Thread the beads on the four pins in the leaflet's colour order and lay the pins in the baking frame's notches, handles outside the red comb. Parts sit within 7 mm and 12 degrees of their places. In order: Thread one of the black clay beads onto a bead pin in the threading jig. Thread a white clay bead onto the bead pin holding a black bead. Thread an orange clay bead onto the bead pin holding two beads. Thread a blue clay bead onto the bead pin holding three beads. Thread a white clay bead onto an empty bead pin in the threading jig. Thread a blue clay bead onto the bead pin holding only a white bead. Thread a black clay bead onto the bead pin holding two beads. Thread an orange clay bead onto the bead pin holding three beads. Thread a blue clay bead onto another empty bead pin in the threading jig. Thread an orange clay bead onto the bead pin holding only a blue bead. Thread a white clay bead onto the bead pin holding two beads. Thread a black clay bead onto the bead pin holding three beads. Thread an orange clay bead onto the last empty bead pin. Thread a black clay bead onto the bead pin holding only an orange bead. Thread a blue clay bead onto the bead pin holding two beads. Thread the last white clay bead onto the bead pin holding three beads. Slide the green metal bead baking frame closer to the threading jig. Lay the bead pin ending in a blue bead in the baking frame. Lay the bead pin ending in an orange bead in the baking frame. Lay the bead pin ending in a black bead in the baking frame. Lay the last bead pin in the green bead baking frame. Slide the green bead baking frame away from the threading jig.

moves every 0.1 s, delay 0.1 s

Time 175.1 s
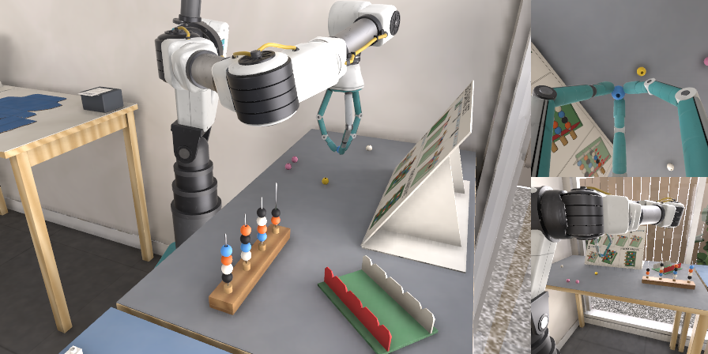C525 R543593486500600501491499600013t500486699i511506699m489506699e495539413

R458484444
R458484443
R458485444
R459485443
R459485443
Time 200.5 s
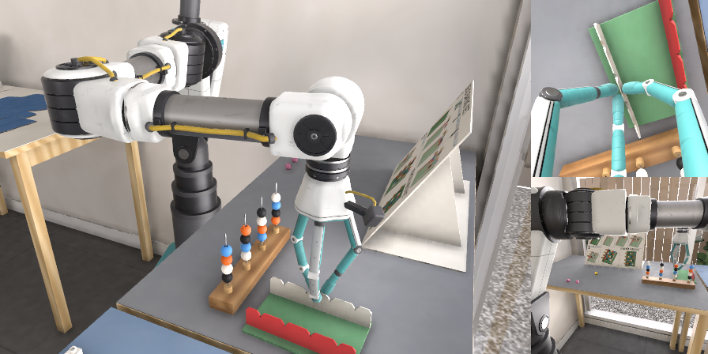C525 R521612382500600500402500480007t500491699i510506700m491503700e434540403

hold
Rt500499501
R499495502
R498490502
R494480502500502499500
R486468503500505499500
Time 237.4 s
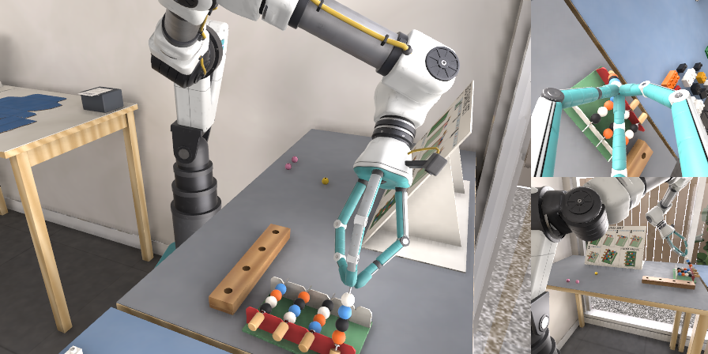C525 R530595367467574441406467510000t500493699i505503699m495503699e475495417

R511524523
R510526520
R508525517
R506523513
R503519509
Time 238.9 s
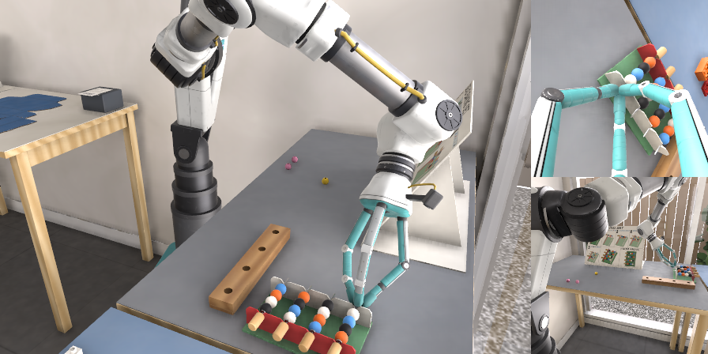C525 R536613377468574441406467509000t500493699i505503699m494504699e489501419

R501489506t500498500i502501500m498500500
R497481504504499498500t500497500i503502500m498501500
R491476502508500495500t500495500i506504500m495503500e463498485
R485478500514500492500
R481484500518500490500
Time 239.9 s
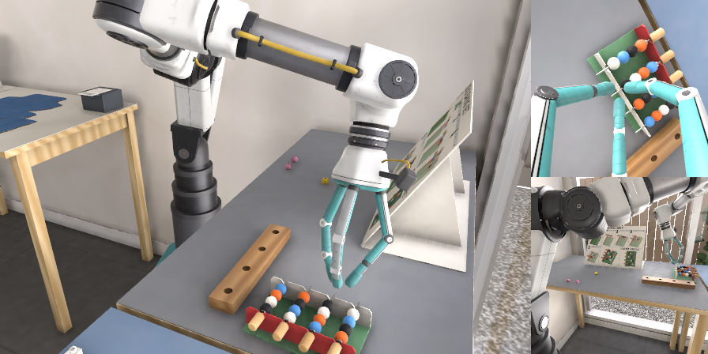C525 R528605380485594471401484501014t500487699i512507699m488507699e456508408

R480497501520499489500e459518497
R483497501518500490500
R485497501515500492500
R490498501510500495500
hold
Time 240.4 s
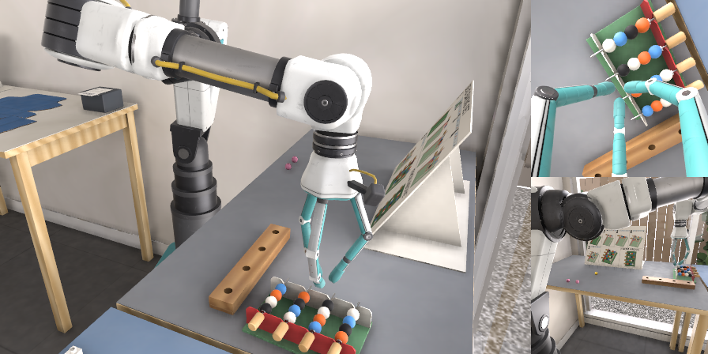C525 R522605381499600497400499498014t500487699i512507699m488507699e437516406

hold
R499498501
hold
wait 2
R498503501
R498508502
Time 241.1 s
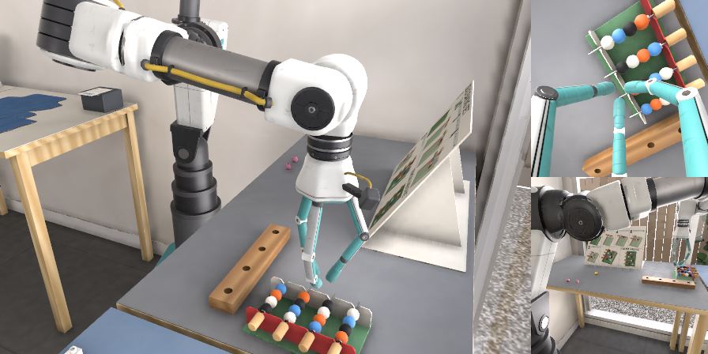C525 R521605381500600500400500498014t500487699i512507699m488507699e436516406

R498513502
R499515502501500500500
R499515502
R499512501
R499507501
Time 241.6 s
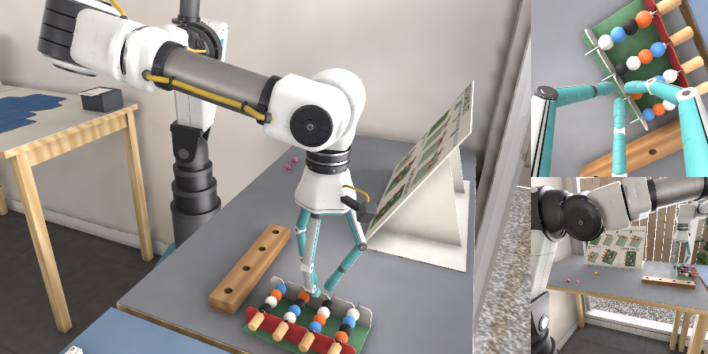C525 R521610382500600501400500498014t500487699i512507699m488507699e436518406

hold
R499500502
hold
hold
hold
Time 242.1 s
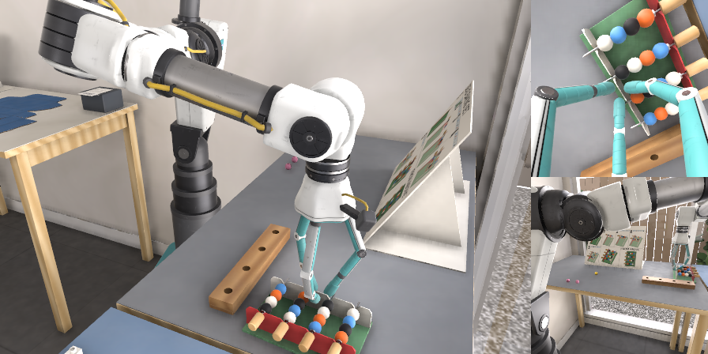C525 R521612382500600501400500498014t500487699i512507699m488507699e436519405

hold
hold
hold
hold
hold
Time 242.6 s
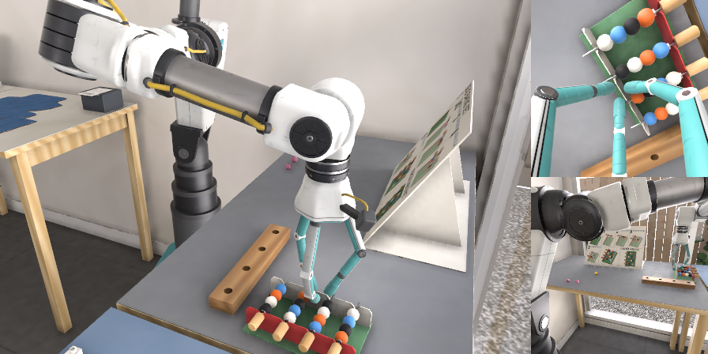C525 R521613382500600501400500498014t500487699i512507699m488507699e436519405

hold
Rt500501500i498499500m502499500
Rt500504500i496498500m504498500
Ri496498500
Rt500504500i496498500m504498500
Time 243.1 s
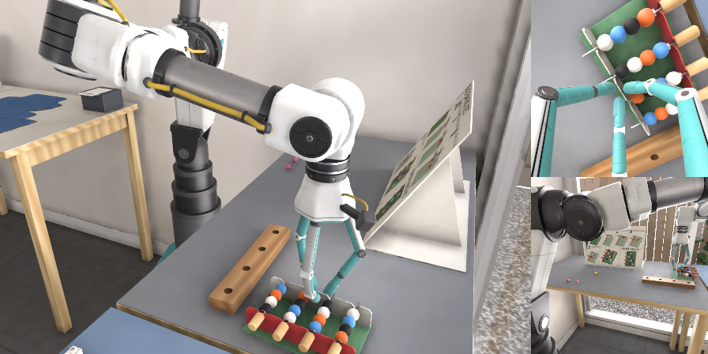C525 R521613382500600501400500498010t500488699i510506699m490506699e436519405

Rt500504500i501500500m504498500
Ri501500500m504498500
Rt500504501m504498500
Rm504498500
Rt500502499i496498499m504498498
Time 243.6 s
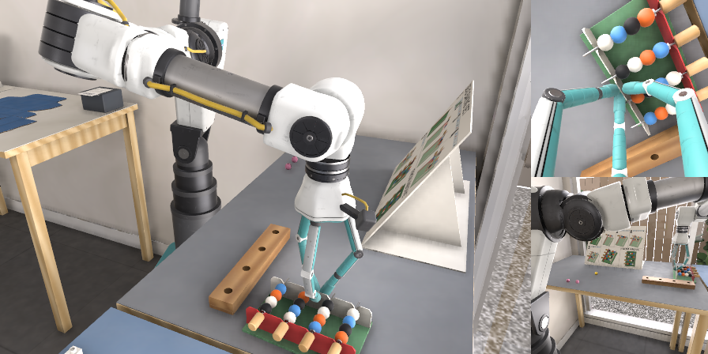C525 R521612382500600501400500498003t500494700i509506700m495503700e436519405

Rt500507497i490494497m510494496
Rt500510496i486492495m514492494
R500498501t500511496i486492495m514492494
R501498501t500510496m514492494
R504498502499501500500
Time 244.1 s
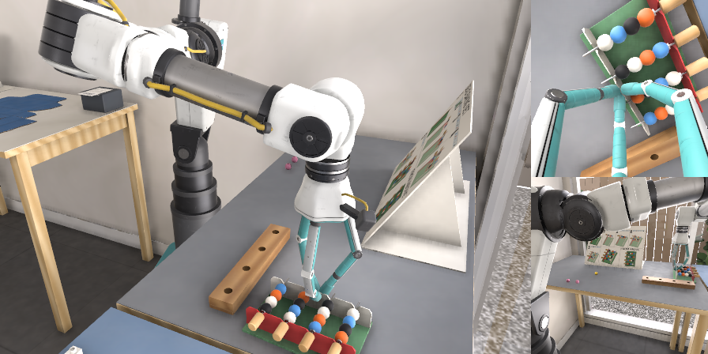C525 R521612382500600501400500498000t500495699i507504699m496503700e436519405

R508498503499504500500
R516498505499508500500
R523499507499512500500
R526499507500513500500t500510496i486491494m515491493e520536492
R523498506500513500500t500509497i487492494m514491494e520522495
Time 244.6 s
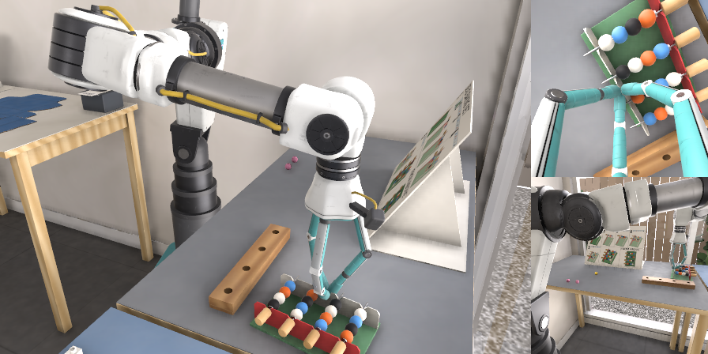C525 R526612383500600500400500505000t500496699i507505700m496503700e440524404

R522498505500513500500
R525498507500514499500
R530498509500514499500
R532498510500514499500
R533499510499513499500
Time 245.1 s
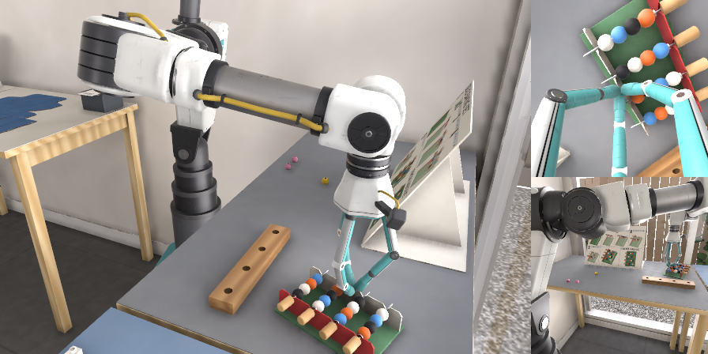C525 R536612385499600500403499525000t500496699i507505700m496503700e450523403

R532499510499513499500
R531499509500512499500
R526499508500510499500
R520499506500507499500
R511498504
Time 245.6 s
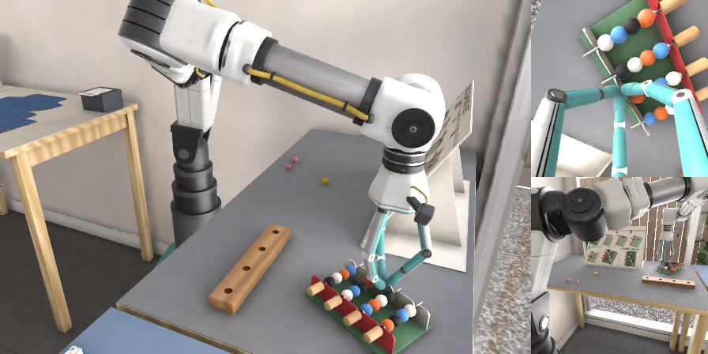C525 R550612388500600500409500542000t500496699i507505700m496503700e465514407

R505499503
hold
hold
Rt500511496i485491494m515491493
Rt500510496i486492494
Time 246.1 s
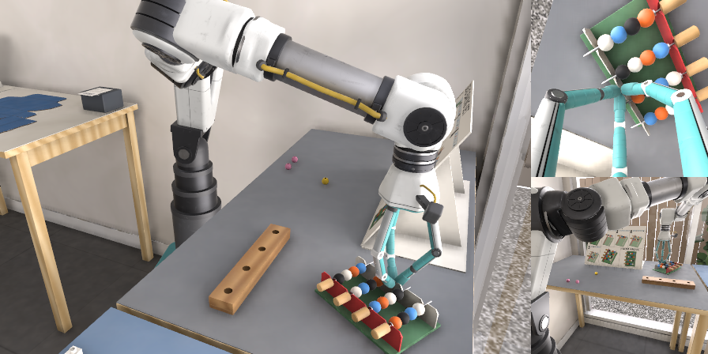C525 R553612389500600500411500545000t500496699i507505700m496503700e468513408

Rt500511495i484491493m516490492
Rt500513495i483490492m518489491
Rt500513495i482489492m519489491
hold
hold
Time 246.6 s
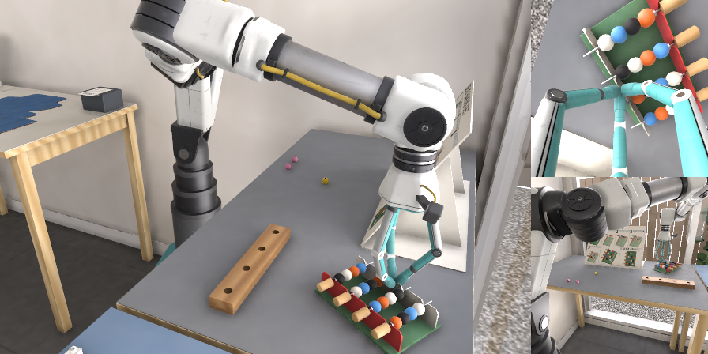C525 R553612389500600500411500545000t500496699i507505700m496503700e468513408

hold
hold
Rt500511496i484490493m516490492
Rt500509497i487492495m513492494
hold
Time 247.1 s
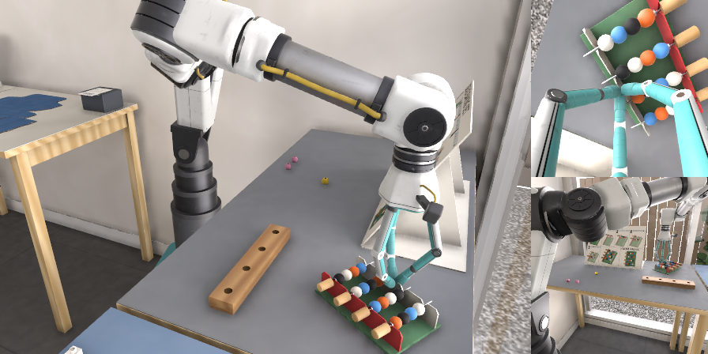C525 R553612389500600500411500545000t500496699i507505700m496503700e468513408

Rt500510496i485491494m515491493
Ri486491494
R499498501t500504498i491495496m508495496
Rt500495500i500500499m498501499
Rt500491501i504502500m492504500
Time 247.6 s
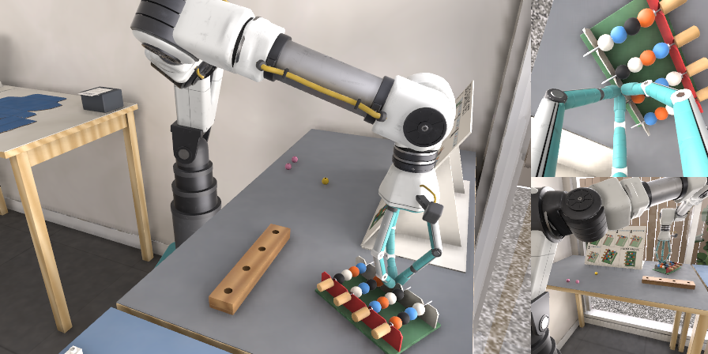C525 R553612389500600500411500545000t500495699i507505700m496503700e468513408

Ri505502500
Ri504502500
hold
Ri500501500
R499497502i499500500
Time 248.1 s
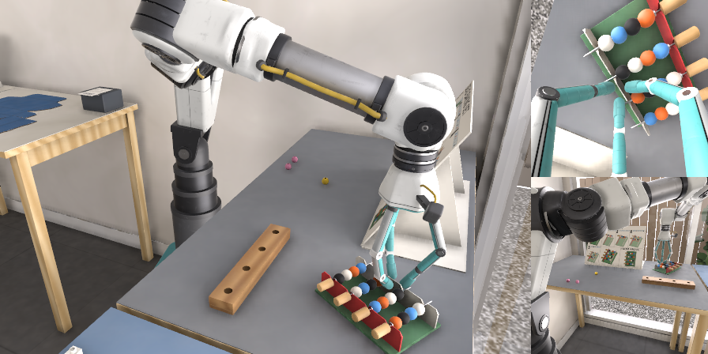C525 R553612389500600500411500545015t500487700i513507699m488507700e468513408

R499494502
R499487501
R499476501
R498465501
R498456502
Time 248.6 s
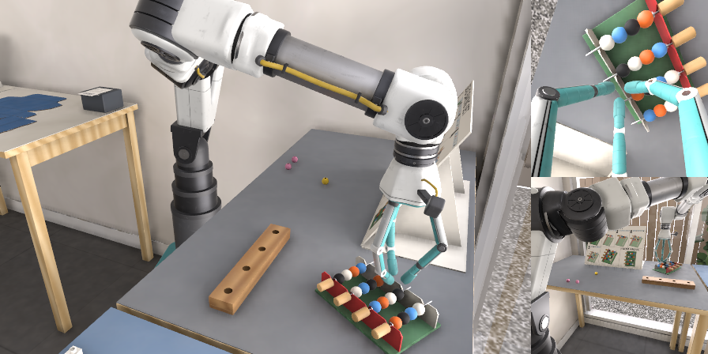C525 R553609389500600500411500545014t500487700i512507699m488507700e467512408

R498455502
R499462502
R499473502
R499485501
R499493501
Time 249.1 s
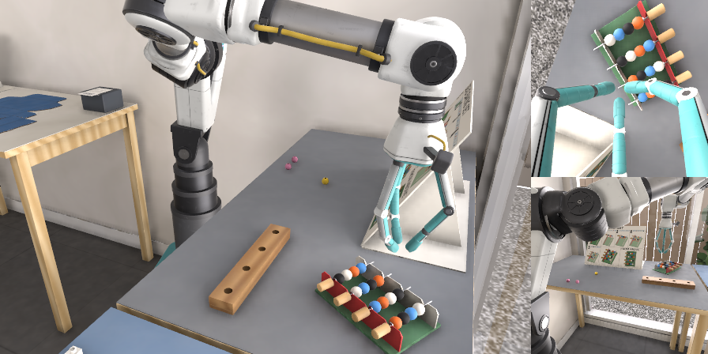C525 R553594389501600500411501545014t500487700i512507699m488507700e465507409

hold
hold
hold
hold
hold
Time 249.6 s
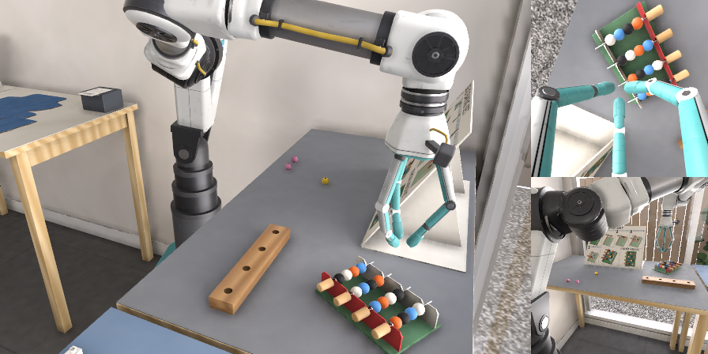C525 R553592389500600500411500545014t500487700i512507699m488507700e465506410

hold
hold
hold
hold
hold
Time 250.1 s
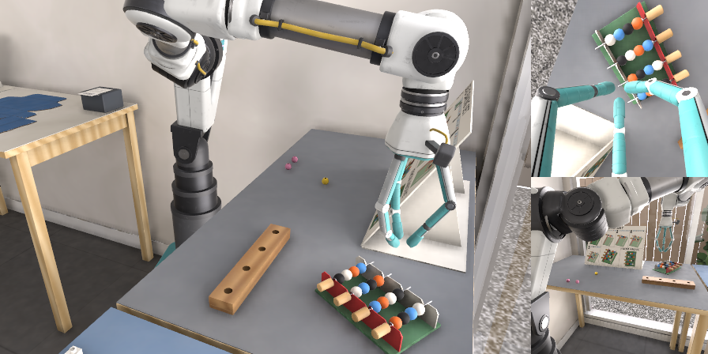C525 R553592389500600500411500545014t500487700i512507699m488507700e465506410

done
